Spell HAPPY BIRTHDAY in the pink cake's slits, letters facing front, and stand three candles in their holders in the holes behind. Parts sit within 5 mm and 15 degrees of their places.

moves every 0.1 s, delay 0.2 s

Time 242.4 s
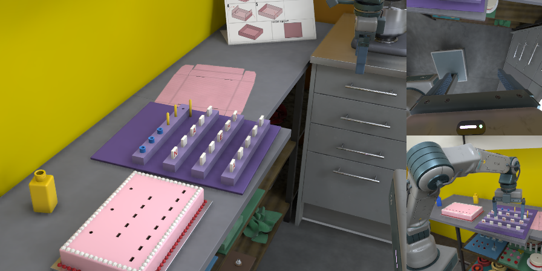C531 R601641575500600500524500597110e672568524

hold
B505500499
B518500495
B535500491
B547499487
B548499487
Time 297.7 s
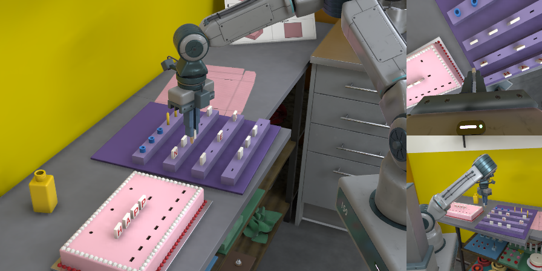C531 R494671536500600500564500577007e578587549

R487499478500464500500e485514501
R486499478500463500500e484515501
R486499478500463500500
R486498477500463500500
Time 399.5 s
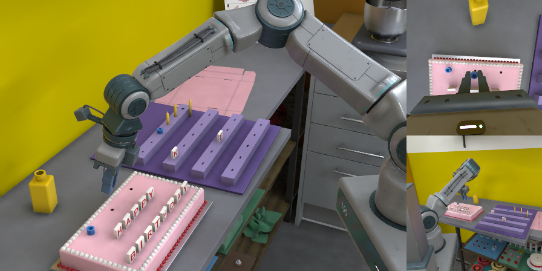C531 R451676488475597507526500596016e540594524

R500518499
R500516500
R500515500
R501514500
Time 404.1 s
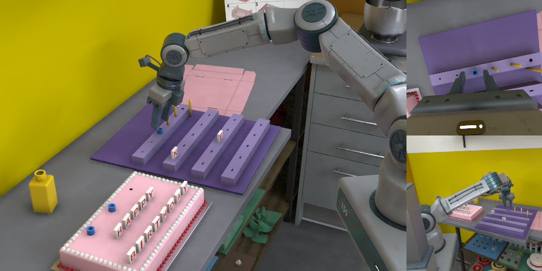C531 R471687580477597513549500587042e568609555

R500504499
R499508500
R499512500
R499512500
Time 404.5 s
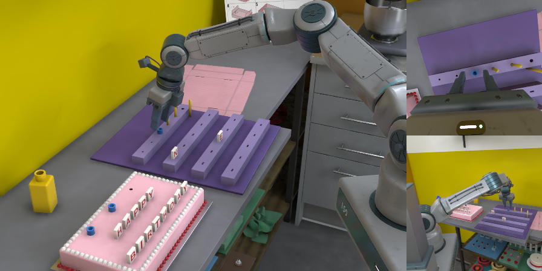C531 R470688580477597513549500587042e568609556

R500511499
R500509500
R500506500
R500503500
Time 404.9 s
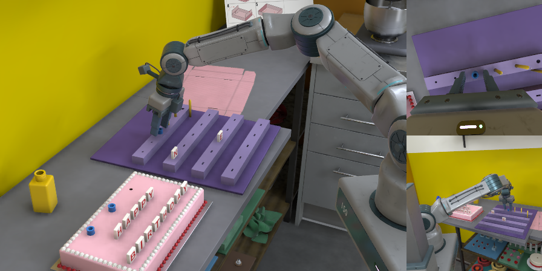C531 R470693580477597513549500587042e567612556

hold
hold
R500501500500500500470
hold
hold
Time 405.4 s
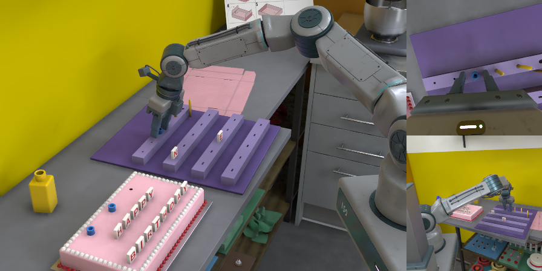C531 R470694580477596513549500587042e567613556

hold
R500501500
R500501500499500500494
R500499500
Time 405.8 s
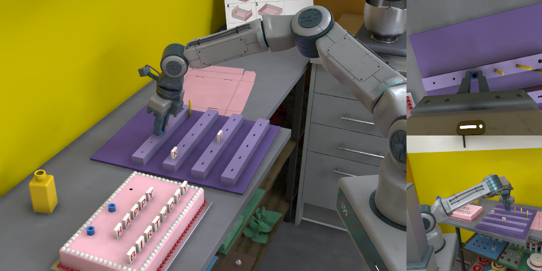C531 R470694580477596513549500587016e567613556

R500494500
R500485500
R500474499
R499467491500499500500
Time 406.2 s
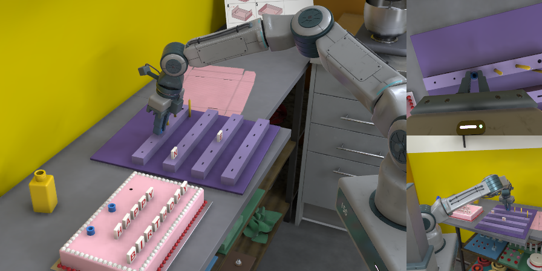C531 R470693580477597512549501587016e567613556

R496464477500498500500
R494469463500497500500
R492478453500496500500
R491488449500496499500
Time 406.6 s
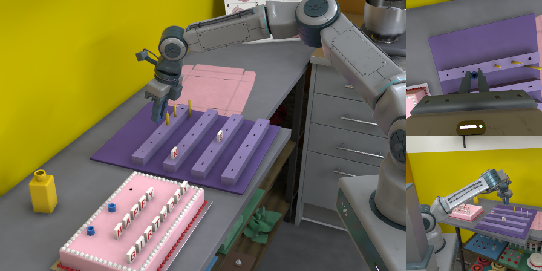C531 R469680574477597512547501588016e568606554

R491494447500496500500
R491496447500496500500
R491497447500496500500
R491498447500495500500
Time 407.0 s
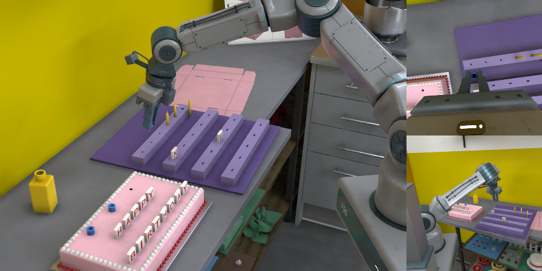C531 R466675553476597511542500591016e566597549

R491499446500495500500
R491497447500496500500
R491498447499496500500
R492499451499497500500
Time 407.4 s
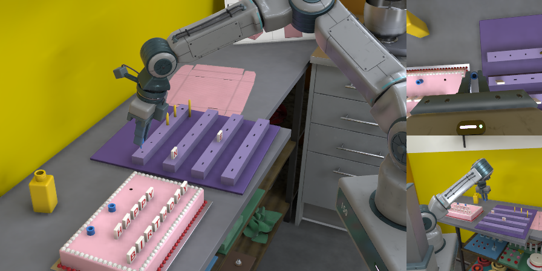C531 R462674532476596510536500593016e561593543

R493501457500497500500
R495503467
R497505477
R498505487
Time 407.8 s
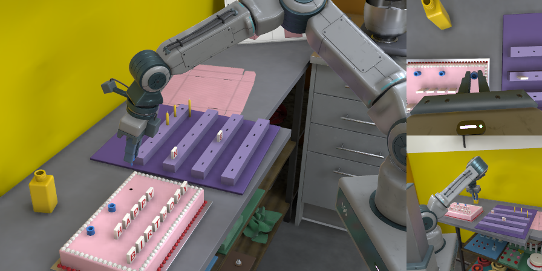C531 R459674512475597509532500595016e554591537

R499504494499499500500
hold
R500501501500500500500
hold
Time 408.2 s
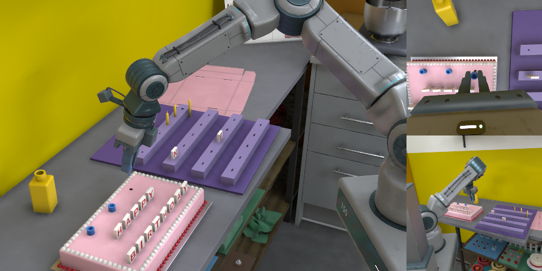C531 R459676507475597508531500595016e551591534

hold
hold
hold
R502507499
R503514499
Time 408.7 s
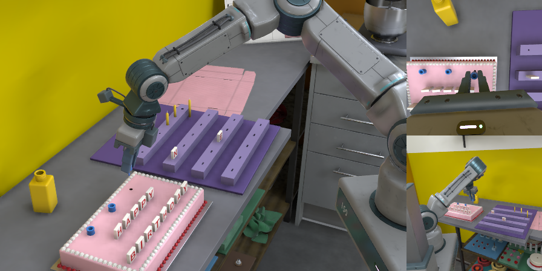C531 R459676508475597508531500595016e551591534

R503518499
R501517499
R500516499
R500515500
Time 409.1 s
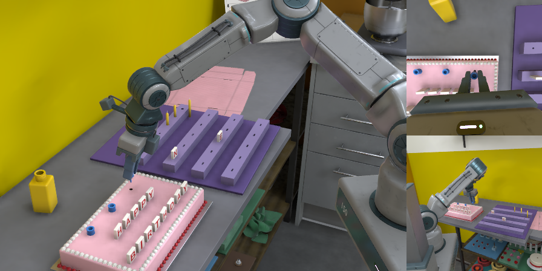C531 R460681507475597508532500595016e550593535

R501514500
R501514500
R501514499
R500512499
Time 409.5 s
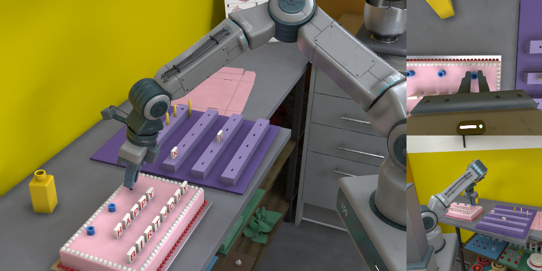C531 R459687507475596508532500595016e549595535

R500508499
hold
R501502499
R501501499
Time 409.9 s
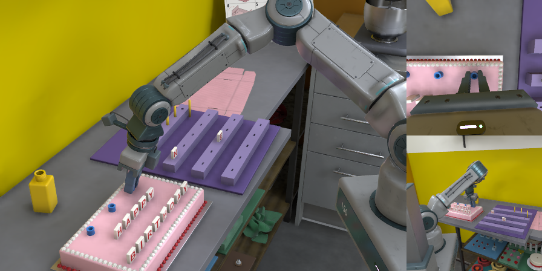C531 R459690508475596509532500595016e548597535

hold
hold
R501501499500500500526
hold
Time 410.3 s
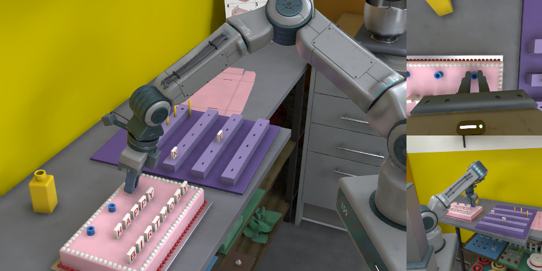C531 R459690508475596508532500595016e548597535

hold
hold
R499498500
R499494500
R500484503
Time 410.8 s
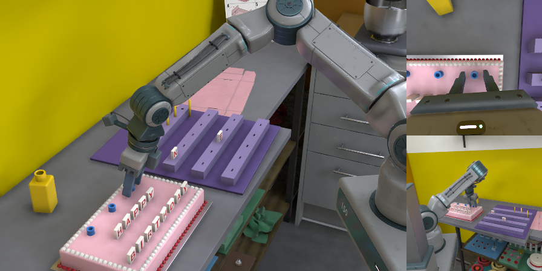C531 R460690507475596508532500595042e548597535

R502474508
R504472521500501500500
R507478539500502499500
R509487553500504499500
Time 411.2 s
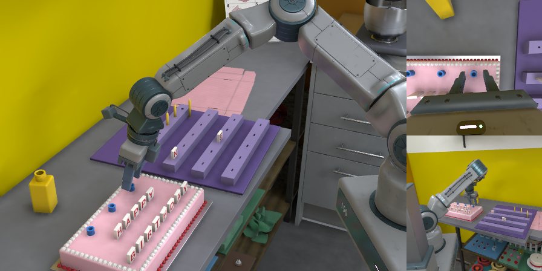C531 R460684508475596508531500595042e550594535

R511493559500505500500
R511497558500504500500
R511498558500504500500
R510498558500505500500
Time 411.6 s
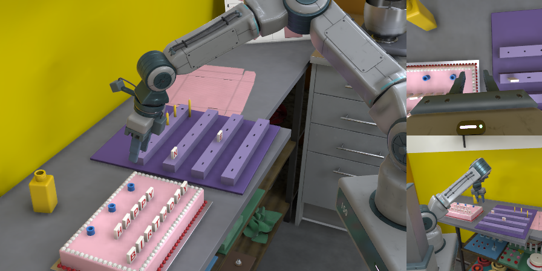C531 R463678528476597510536500593042e559593542

R510498558500506500500
R511498558500505500500
R511499558500505500500
R511498558500505500500
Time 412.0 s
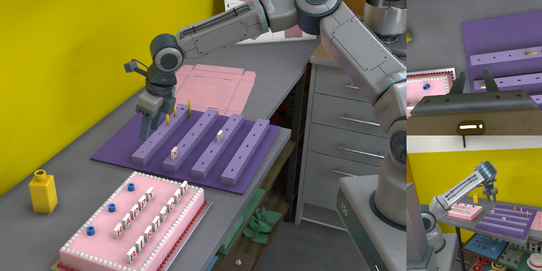C531 R467677552477597511542500591042e566596549

R510499558501504500500
R509499554501504500500
R509501547
R507503536500502500500
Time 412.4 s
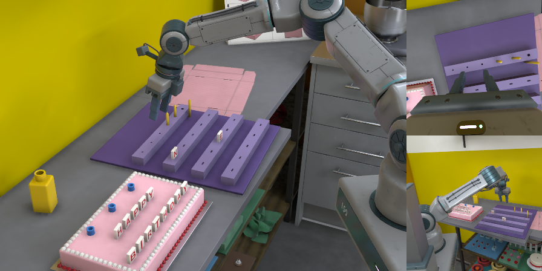C531 R471676575477597512548500588042e570602554

R505506525
R502506514
R501504506
hold
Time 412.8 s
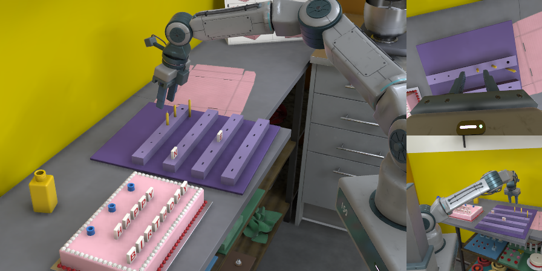C531 R474677591478597513551501586042e570608556

R500501500
R500501500500501500500
hold
hold
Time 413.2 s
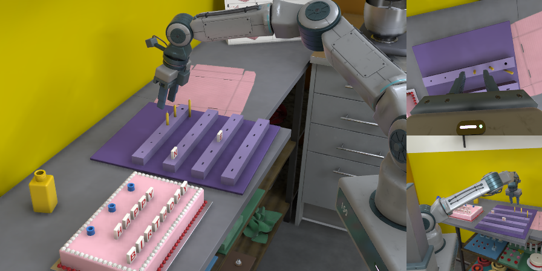C531 R474678593478597513551500586042e570609556

R500505499
R500511499
R500518500
R500520500
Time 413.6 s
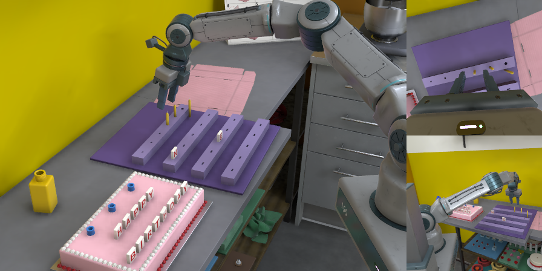C531 R474679593478597513551500586042e570609556

R500521500
R500520500
R500517500
R500513500
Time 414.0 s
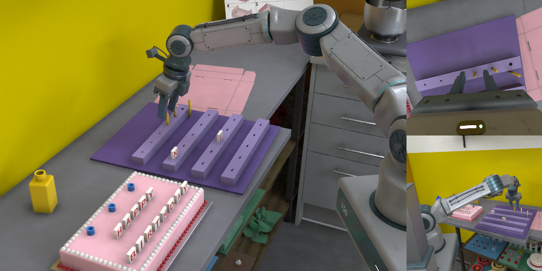C531 R474687593478597513551500586042e569613557

R500507500
hold
hold
hold
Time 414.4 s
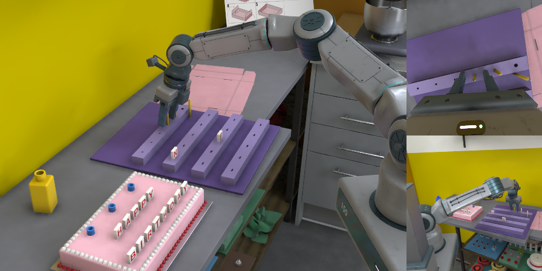C531 R474693593478597513551500586042e569615558

R500500500500500500460
R500500500500500500460
R500500499500500500466
hold
R500500500
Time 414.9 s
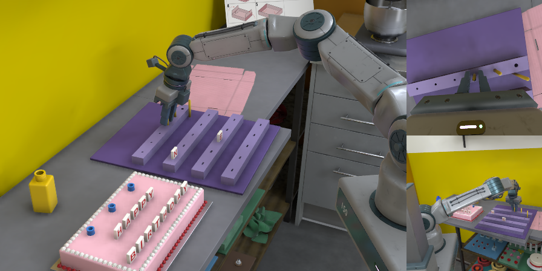C531 R474693593478597513551500586007e569616558

hold
R500498500
R500493500
R500483500
R500472499
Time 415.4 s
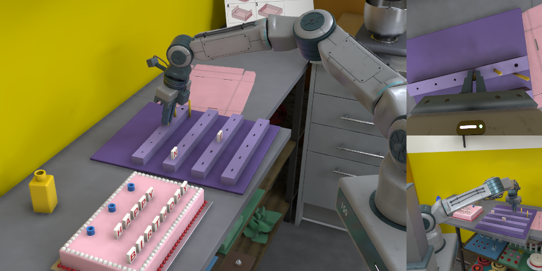C531 R474692593478597513551500586007e569615558

R498462491500499500500
R494458479500498500500
R490462464500497500500
R487474452500496500500
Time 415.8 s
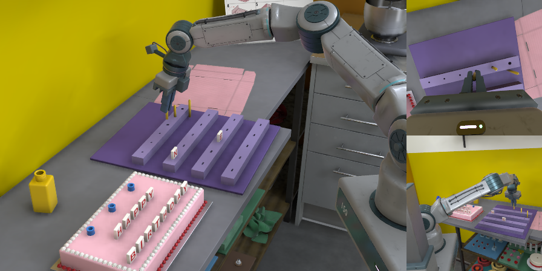C531 R474680591478597513551500586007e570610557

R485486446500496500500
R484494444500496500500
R484497443500495500500
R484498443500495500500
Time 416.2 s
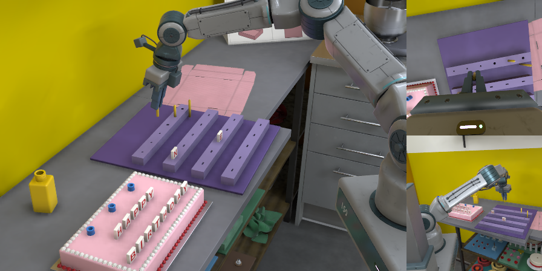C531 R469671571477597512546500589007e569600552

R484498443500495500500
R484499443500495500500
R485499443499495500500
R485499443499495500500
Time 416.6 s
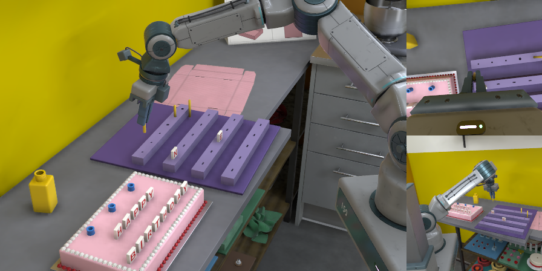C531 R462670548476596511540500592007e563595546

R485498443500495500500
R484498443500495500500
R484499443500495500500
R484499444500495500500
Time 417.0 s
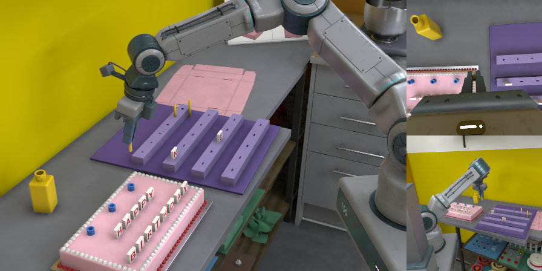C531 R456669524475597509533500594007e556593539

R484498443500496500500
R485498443499496500500
R485499443500496500500
R485499444500496500500
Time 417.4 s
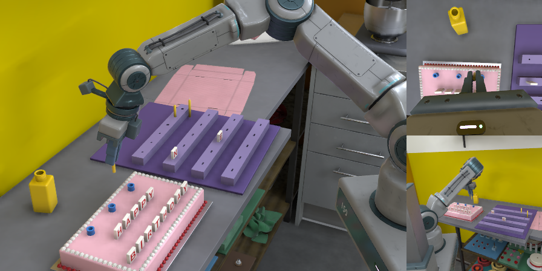C531 R450669500475597507527500596007e546592530

R485500446500496500500
R487502454500497501500
R490504465500498501500
R494505476
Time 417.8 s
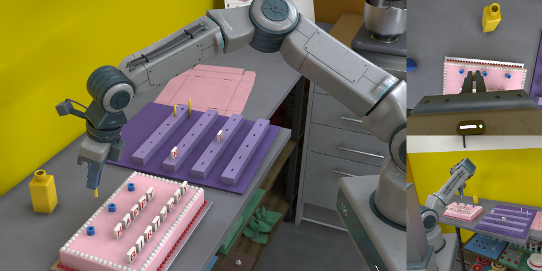C531 R444669478475597506522500598007e536594517

R496505486
R498504494
R500502498
hold
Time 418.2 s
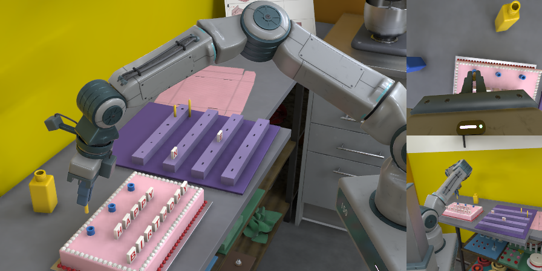C531 R442671469474596505521500598007e531596511

hold
hold
R502508500
R504515499
R503519500
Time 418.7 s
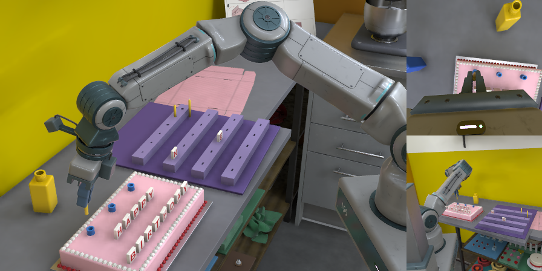C531 R442671469474596505521500598007e531597511

R501518500
R500515500
R500512499
R500508500
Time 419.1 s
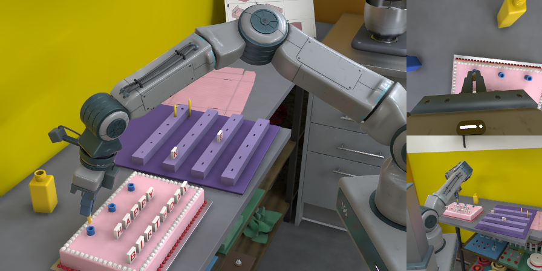C531 R443678469474596505521500598007e530599511

R500507500
R500507500
R500509500
R500510500
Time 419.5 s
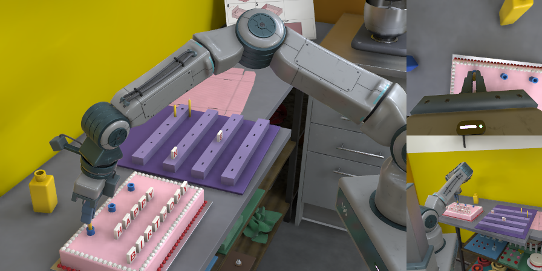C531 R443681469474596505521500598007e529601511

R500510500
hold
hold
R500502500
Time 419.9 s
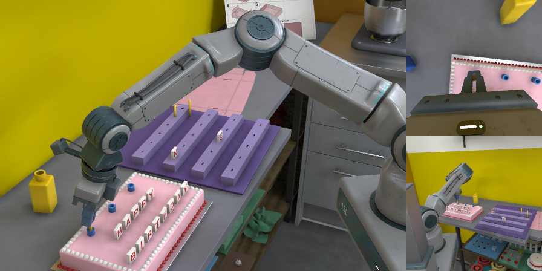C531 R442684469474596506521500598007e529602511

R501498500
hold
hold
hold
